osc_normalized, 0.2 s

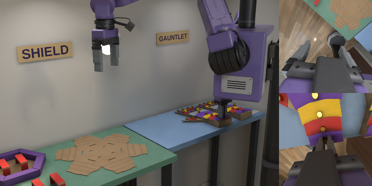R 198 -394 57, 0 0 -100, -48 -88 0, 14. L 445 382 467, 0 0 -100, 0 -100 0, 94. Base. Camera -135 1314 687, 42 -86 -28, -90 -44 -2

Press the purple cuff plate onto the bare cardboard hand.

[0.002, 0.000, -0.036, 0.000, 0.000, 0.000, 0.80, 0.000, 0.000, 0.000, 0.000, 0.000, 0.000, -1.00, 0.000, 0.000, 0.000]
